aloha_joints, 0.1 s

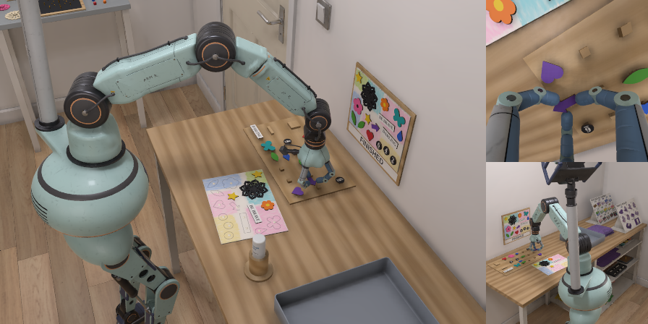R joints 38 57 73 5 46 -53, 478 -383 840, 1 0 -100, 98 22 0, 27, tips 0 -21 132, 19 11 132, -19 11 133. Torso joints 308. Base. Camera -451 -1208 1968, 47 59 -65, 78 -63 -1
[0.658, 0.990, 1.274, 0.081, 0.798, -0.932, 0.19, 0.000, -0.021, 0.132, 0.019, 0.011, 0.132, -0.019, 0.011, 0.133, 0.308, 0.000, 0.000, 0.000]

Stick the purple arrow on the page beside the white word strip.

[0.682, 0.872, 1.513, 0.096, 0.679, -1.017, 0.08, 0.000, -0.019, 0.132, 0.016, 0.009, 0.131, -0.016, 0.009, 0.131, 0.308, 0.000, 0.000, 0.000]
